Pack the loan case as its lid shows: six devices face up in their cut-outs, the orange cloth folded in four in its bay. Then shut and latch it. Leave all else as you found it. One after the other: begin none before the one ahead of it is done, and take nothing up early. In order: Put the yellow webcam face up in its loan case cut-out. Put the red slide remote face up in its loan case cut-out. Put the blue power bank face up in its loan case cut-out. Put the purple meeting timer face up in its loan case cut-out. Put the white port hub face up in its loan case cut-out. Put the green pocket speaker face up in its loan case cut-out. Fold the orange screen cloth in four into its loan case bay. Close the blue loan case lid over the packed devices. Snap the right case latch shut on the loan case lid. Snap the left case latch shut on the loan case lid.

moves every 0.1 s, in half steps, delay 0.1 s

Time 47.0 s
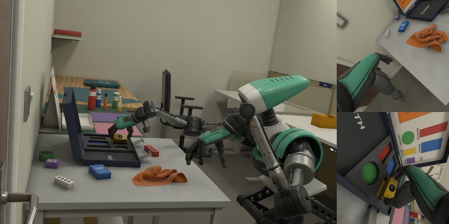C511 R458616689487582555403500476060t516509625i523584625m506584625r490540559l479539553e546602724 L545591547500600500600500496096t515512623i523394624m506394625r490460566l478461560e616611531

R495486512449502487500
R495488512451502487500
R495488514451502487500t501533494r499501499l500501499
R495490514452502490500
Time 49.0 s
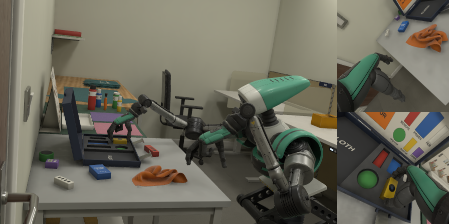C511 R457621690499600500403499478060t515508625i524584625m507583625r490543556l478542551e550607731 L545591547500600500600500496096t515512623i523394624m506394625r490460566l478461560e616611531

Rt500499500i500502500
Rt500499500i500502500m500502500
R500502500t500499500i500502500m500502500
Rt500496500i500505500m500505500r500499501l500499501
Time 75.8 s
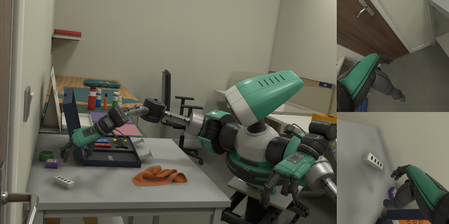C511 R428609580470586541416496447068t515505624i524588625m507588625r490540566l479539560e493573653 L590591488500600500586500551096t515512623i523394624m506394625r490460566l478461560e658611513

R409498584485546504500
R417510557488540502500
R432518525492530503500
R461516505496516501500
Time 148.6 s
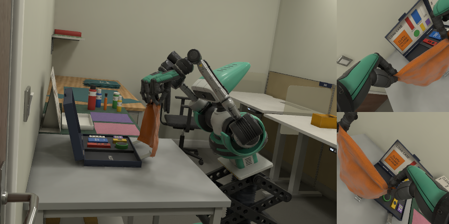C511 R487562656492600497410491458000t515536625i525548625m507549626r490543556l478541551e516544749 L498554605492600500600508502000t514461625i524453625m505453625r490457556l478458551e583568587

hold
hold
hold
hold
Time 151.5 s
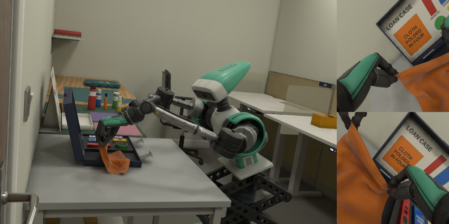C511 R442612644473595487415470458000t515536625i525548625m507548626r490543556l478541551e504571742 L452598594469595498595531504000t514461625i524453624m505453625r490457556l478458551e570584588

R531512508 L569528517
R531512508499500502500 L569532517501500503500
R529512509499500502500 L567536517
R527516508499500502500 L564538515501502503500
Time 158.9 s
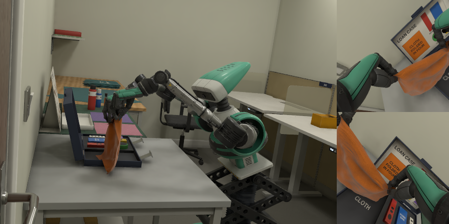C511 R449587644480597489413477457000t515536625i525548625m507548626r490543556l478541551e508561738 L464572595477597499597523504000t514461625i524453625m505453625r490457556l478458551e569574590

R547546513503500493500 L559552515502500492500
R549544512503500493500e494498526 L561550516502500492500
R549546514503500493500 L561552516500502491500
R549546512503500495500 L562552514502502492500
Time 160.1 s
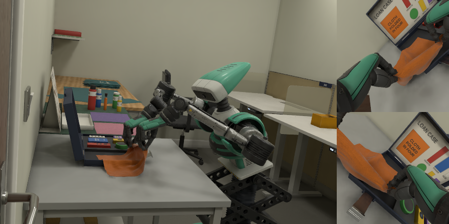C511 R471613649490599495411489456000t515536625i525548625m507548626r490543556l478541551e504564749 L488599601489599500599511504000t514461625i524453625m505453625r490457556l478458551e595585582

R469508492 L433504483
R470508493 L433514483
R470512493499500502500 L436524485
R470514493 L438532486499500502500
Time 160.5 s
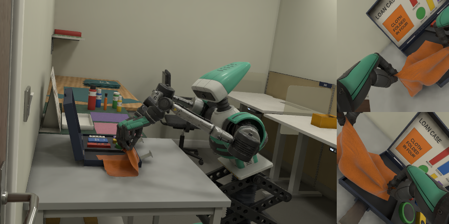C511 R464614647491599495411490456000t515536625i525548625m507548626r490543556l478541551e504567746 L474601598490599500599510504000t514461625i524453625m505453625r490457556l478458551e582584584

R472514493499500502500 L439536484
R476514495499500502500 L441536485498500504500e460504514
R478514494498500504500 L449538487e467504513
R480512495 L459538489
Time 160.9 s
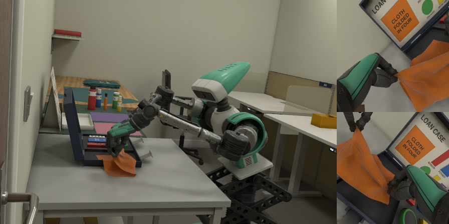C511 R458618646490599495411489456000t515536625i525548625m507548626r490543556l478541551e504570744 L461609595489599500599511504000t514461625i524453625m505453625r490457556l478458551e573585587

R482512496 L467540491501500503500
R484514497499500502500 L469542492500500504500
R485512495 L469544494
R486510496499500502500 L472542493
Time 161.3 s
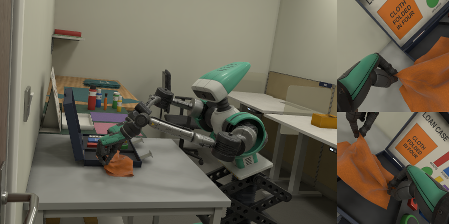C511 R455621645488599494411487456000t515536625i525548625m507548626r490543556l478541551e503572742 L454617593487599500599513504000t514461625i524453625m505453625r490457556l478458551e567587589

R492506498499500502500 L484526497
hold
hold
L500496500499500502500
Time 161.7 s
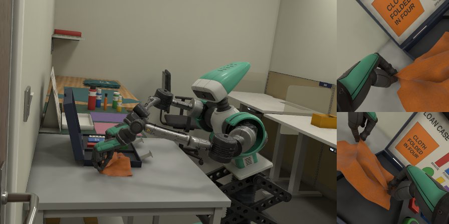C511 R453622645487599494411486456000t515536625i525548625m507548626r490543556l478541551e503574741 L451622592487599500599513504000t514461625i524453625m505453625r490457556l478458551e564589591

hold
R500500500
hold
R504496500 L510490502
R511490501 L532468507
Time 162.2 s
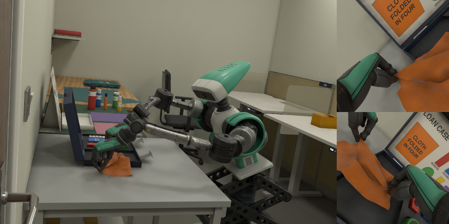C511 R453622645487599494411486456000t515536625i525548625m507548626r490543556l478541551e503574741 L450622592486599499599514504000t514461625i524453625m505453625r490457556l478458551e564589591

R519482502501500498500 L553444510501500498500
R523478502 L564432510
R523478502501500498500 L567436512e551476480
R523482502501500498500e504482506 L569448513499500497500
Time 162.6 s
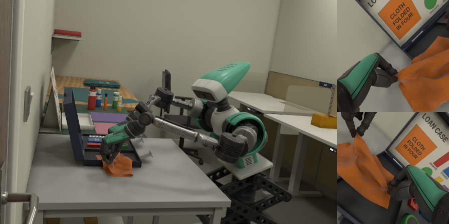C511 R456619645488599494411487456000t515536625i525548625m507548626r490543556l478541551e503572742 L459613594486599500599514504000t514461625i524453625m505453625r490457556l478458551e572587587

R527482504e504480506 L573462515500500496500
R531482506501500498500 L578474517
R531482506502500496500 L584482520502500496500
R531484506 L585488521502500496500
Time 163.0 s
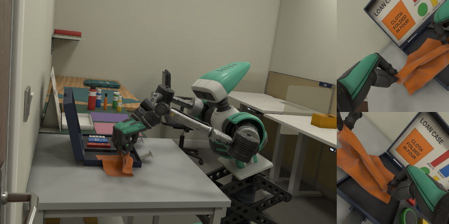C511 R462615645489599495411488456000t515536625i525548625m507548626r490543556l478541551e504569743 L474604597488599499599512504000t514461625i524453625m505453625r490457556l478458551e584584584

R527484504 L567490517
R508490502 L516492503
R490500498 L466494488
R478510494 L442508483
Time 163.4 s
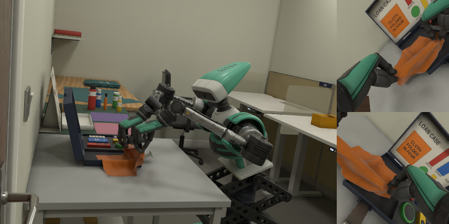C511 R466612646490599495411489456000t515536625i525548625m507548626r490543556l478541551e504567745 L486602599488599499599512504000t514461625i524453625m505453625r490457556l478458551e593585582

R477514493 L443518484
R478512494499500502500 L448526484499500502500
R478514494 L452530484
R476516495499500502500 L453534487e470502508
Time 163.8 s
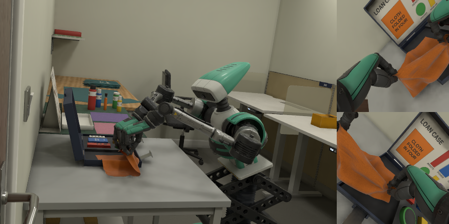C511 R462615645490599495411489456000t515536625i525548625m507548626r490543556l478541551e504569743 L475605596489599500599511504000t514461625i524453625m505453625r490457556l478458551e583585584

R476516495498500504500e501506494 L455534487501500503500
R480514495 L463534489500500504500
R485512495 L471534491
R488514497 L475536492
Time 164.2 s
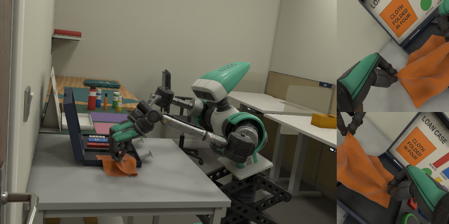C511 R457618644489599494411487456000t515536625i525548625m507548626r490543556l478541551e504571741 L465612593488599500599512504000t514461625i524453625m505453625r490457556l478458551e577586585

R486512498499500502500 L474536494
R486510498 L476538495499500502500
R490510498499500502500 L480532495
L489518495
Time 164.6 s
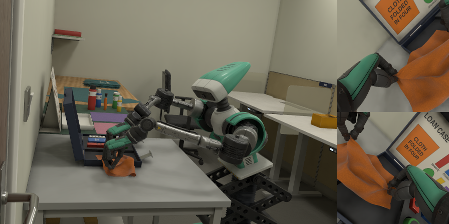C511 R454621643488599494411487456000t515536625i525548625m507548626r490543556l478541551e504573740 L460620592487599500599513503000t514461625i524453625m505453625r490457556l478458551e573588587

hold
R500498500
hold
hold
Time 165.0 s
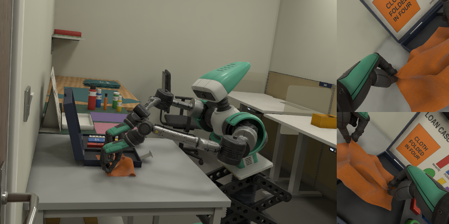C511 R453622643488599494411486456000t515536625i525548625m507548626r490543556l478541551e504574739 L459623591487599500599513503000t514461625i524453625m505453625r490457556l478458551e572589587

hold
R488498497 L492498498
R478498494t501515495 L484498497
R480500495t501508497i499500500m499500498r500499502l500500501 L486500498t502492497i500499500m501499499r500501502l500501501
R487500498t500496499i501512502m500513500r500499504l501498505 L492500498t502505499i501488502m501487500r500502506l501501503
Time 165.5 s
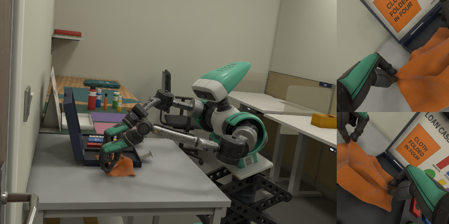C511 R451622642488599494411486456000t515536625i525548625m507548626r490543556l478541551e504575738 L457622591487599500599513504000t514461625i524453625m505453625r490457556l478458551e571589588

R494498499t500488499i501519501m500516500r500498508 L494498499t501513500i501480502m501484500l501503506
R494498499t500486500i500521500m500519500r500499504l501498506 L494494499501500503500t501502500i500492500m500497500l501502507
R478500494498500504500i499514498r500500502 L486480496500500509500t500499500i500494499m500498500r500500502
R465498490496500509500t500503500i499499499m500499500r500500502l500500502 L482462496499500515500t500499500i499499499m500498500r500500502
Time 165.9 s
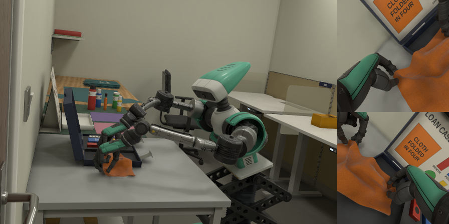C511 R449622642488599494411486456022t515527624i525564627m507565626r490541563l479539557e504575737 L455622590486599500599514504014t515469625i524440627m506440625r490459562l479461557e569589588

R459492489496500509500t500501500i499500500m499500500l500500501e503520484 L490450498499506511500t500507500i500492500m500490500r500500502
R462480491496502509500t500495500i499506500m500506500r500500502l500500501e503524484 L505448498498516504500t500513500i500488499m500487500r500500502l500500501
R477456498t500490500i500510500m500510500r500500502e502514490 L514460498498534499500t500512500i500489500m500489500r500500502
R498432510498498504500r500499501e496492509 L519476498499548497500t500507500
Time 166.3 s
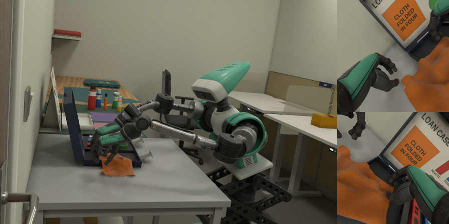C511 R441620640482598492412481457029t515525624i524569626m506569625r490541565l479539559e505579733 L453614590480598500598520498024t515473625i524433625m506433625r490460564l479461559e569588589

R529432536500490500500t500496500r500499501e481476558 L521488501499556497500
R554444563501482498500e472472600 L523492502499556497500
R570454582502478496500e475476619 L524494500499558497500
R576458587502478496500e485480619 L524490500497558496500
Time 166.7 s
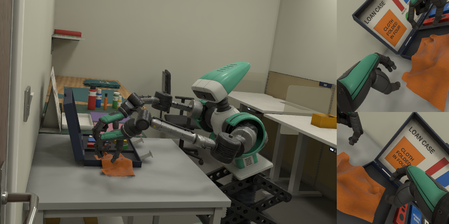C511 R445608646482598490415480451044t515517624i524576626m506576626r490540566l479539560e502576743 L457611589483598506591518463038t515479625i524427626m506427625r490460565l478461560e566588590

R580462589504478495500 L525494499497556496500
R577462585504478495500 L522492500499554497500
R564472570504482495500 L520496501499544497500
R547480551502486496500 L514496502499534497500
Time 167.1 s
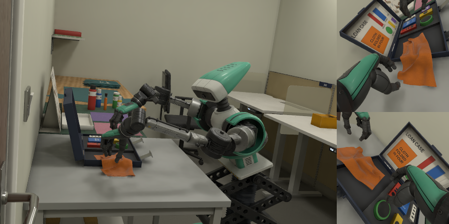C511 R461600663485598489423482439044t515517624i524576626m506577626r490540566l479539560e500573767 L463609589488599511570516430038t515480625i524427626m506427625r490460566l478461560e556586596

R538484540502488496500 L512498499497528496500
R537484540502490496500e510492540 L510496498498526499500
R546478553504486497500e516490554 L508496502498518499500e448462564
R561470571504482497500e522494570 L507498503e469480538
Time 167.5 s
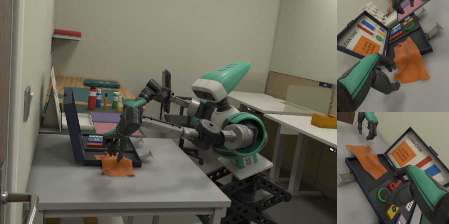C511 R470596673488599489429484432044t515517624i524576626m506577626r490540566l479539560e502572778 L465609590492599512553515416038t515480625i524427626m506427625r490460566l478461560e546580606

R557470562502484496500 Le491494514
R531486532
hold
L499502497
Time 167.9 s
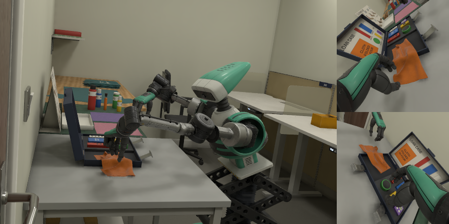C511 R480591684490599489435485425044t515517624i524576626m506577626r490540566l479539560e506572789 L466608590493599512550514414038t515480625i524427626m506427625r490460566l478461560e543577611

L501500498500500500500
hold
L502498501
R502496501
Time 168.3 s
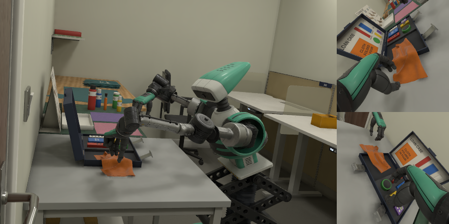C511 R480591684491599489435486425044t515517624i524576626m506577626r490540566l479539560e506572789 L466608590493599512550514414038t515480625i524427626m506427625r490460566l478461560e543578610

hold
hold
L500500500
L501514503t500502500i500498500m500498500e530528461
